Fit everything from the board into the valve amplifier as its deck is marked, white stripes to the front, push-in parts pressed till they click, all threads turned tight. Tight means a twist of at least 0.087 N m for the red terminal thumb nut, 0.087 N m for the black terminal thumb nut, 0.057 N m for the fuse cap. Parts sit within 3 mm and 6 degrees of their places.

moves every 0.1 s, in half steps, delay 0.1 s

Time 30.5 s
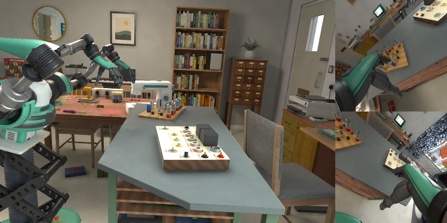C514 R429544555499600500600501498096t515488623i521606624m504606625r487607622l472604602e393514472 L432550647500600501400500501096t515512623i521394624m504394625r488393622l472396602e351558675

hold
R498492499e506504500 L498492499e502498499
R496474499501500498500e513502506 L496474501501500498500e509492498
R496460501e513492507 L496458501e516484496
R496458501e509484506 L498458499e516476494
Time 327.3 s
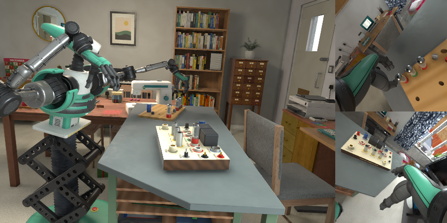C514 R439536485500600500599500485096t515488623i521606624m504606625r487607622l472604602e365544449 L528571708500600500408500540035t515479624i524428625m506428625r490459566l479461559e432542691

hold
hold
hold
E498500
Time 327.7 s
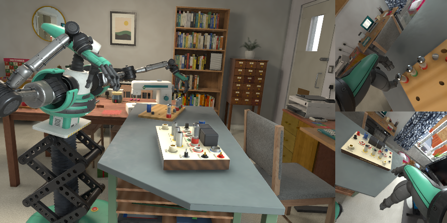C514 R439536485500600500599500485096t515488623i521606624m504606625r487607622l472604602e365544449 L528571708500600500409500540035t515479624i524428625m506428625r490459566l479461559e433542691

E487499
E471498
E462498
E470499
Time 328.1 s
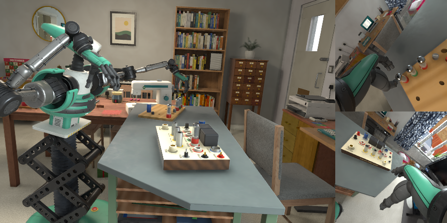C514 R439536485500600500599500485096t515488623i521606624m504606625r487607622l472604602e365544449 L528571708500600500409500540035t515479624i524428625m506428625r490459566l479461559e433542691

hold
hold
hold
hold
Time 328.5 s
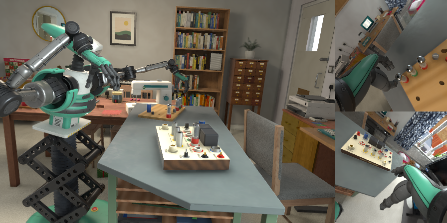C514 R439536485500600500599500485096t515488623i521606624m504606625r487607622l472604602e365544449 L528571708500600500408500540035t515479624i524428625m506428625r490459566l479461559e433542691

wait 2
L497500492
L493502483
L495514486
L497526492
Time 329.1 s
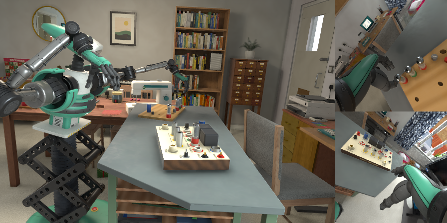C514 R439536485500600500599500485096t515488623i521606624m504606625r487607622l472604602e365544449 L528571706500600500409500540035t515479624i524428625m506428625r490459566l479461559e431542692

L498528496
L500520500
L500510500
hold
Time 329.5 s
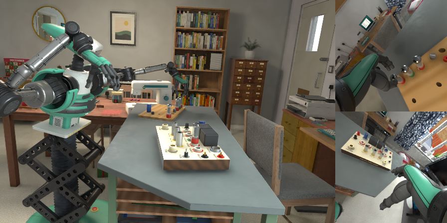C514 R439536485500600500599500485096t515488623i521606624m504606625r487607622l472604602e365544449 L527577705500600500408500540035t515479624i524428625m506428625r490459566l479461559e429544693

hold
L502488506500494500500
L503480512500490500500
L505484516500488500500
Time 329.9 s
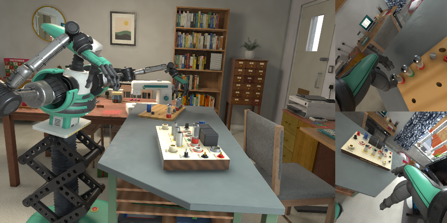C514 R439536485500600500599500485096t515488623i521606624m504606625r487607622l472604602e365544449 L528576706500600500408500539035t515479624i524428625m506428625r490459566l479461559e429544693

L507494519500488500500
L505508512
L502518504
hold
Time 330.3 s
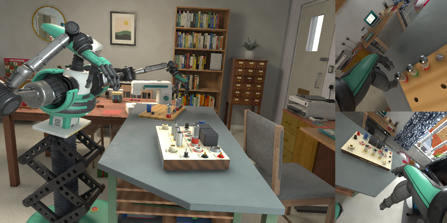C514 R439536485500600500599500485096t515488623i521606624m504606625r487607622l472604602e365544449 L529575709500600500405500532035t515479624i524428625m506428625r490459566l479461559e430544692

L498504500
hold
hold
L500506500
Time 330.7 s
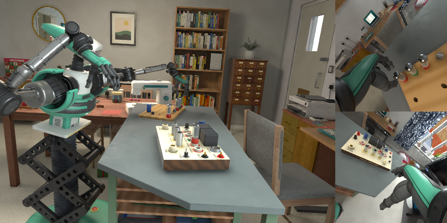C514 R439536485500600500599500485096t515488623i521606624m504606625r487607622l472604602e365544449 L529577709500600500405500532035t515479624i524428625m506428625r490459566l479461559e429544693

L498514498
L498524498
L498528500t500498500i500502500m500502500
L500522500t500496500i500504500m500504500
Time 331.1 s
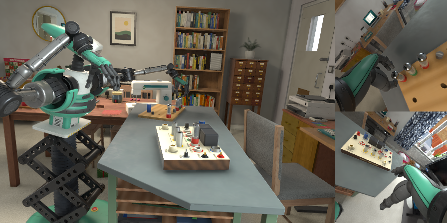C514 R439536485500600500599500485096t515488623i521606624m504606625r487607622l472604602e365544449 L528580709500600500405500532035t515479624i524428625m506428625r490459566l479461559e429545694

L500516500m500504500
L500508500t500497500i500504500m500504500
L498504500t500497500i500504500m500504500
L498502500t500497500i500504500m500504500
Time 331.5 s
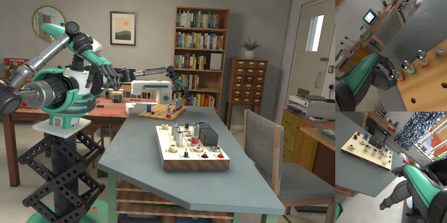C514 R439536485500600500599500485096t515488623i521606624m504606625r487607622l472604602e365544449 L528583709500600500405500532027t515475624i524433625m506433625r490459566l479461559e428547694

Lt500501500i500501500m500501500
Lt501490498i499504499m500504498r500500499l500500499
Lt502478493i498509497m499509496r500500497l500500497
Lt503470489i498513495m499513494
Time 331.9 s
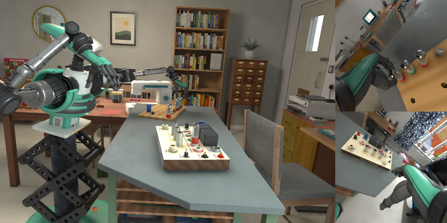C514 R439536485500600500599500485096t515488623i521606624m504606625r487607622l472604602e365544449 L528584709500600500405500532024t515474624i524435625m506435625r490459566l479461559e428547694

Lr500500497l501500497
L500500500500492500500i498515495m500514495r500500497l501499498
L500500502500460502500l501499498
L500500502500428502500r500500497l500500498
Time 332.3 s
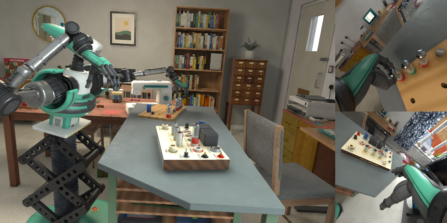C514 R439536485500600500599500485096t515488623i521606624m504606625r487607622l472604602e365544449 L528584709500600500405500530020t515471623i523435625m506436624r490460562l479460555e427547694

L498500500500410500500
L498502498500406500500t502474491i498513496m499512495r499500497l500500498
L500502500500406500500t502476491l500499498
L502500500500412500500t501482495i499509498m500509497r500500498e521490490
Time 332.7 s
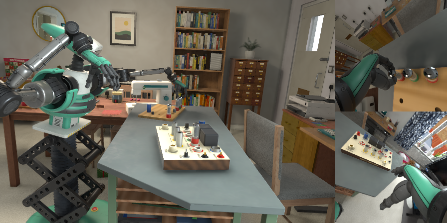C514 R439536485500600500599500485096t515488623i521606624m504606625r487607622l472604602e365544449 L528584709500600500404500471021t515471624i523435625m506436625r490460559l479460553e421547698

L502500500500444500500t500494498i500503499m501503499r500500501l500500501
L500500500500478502500t500501500i500499500m501500500r501500502
Lt500501500m500499500
L500498500500508502500t500501500i500498500m500498500
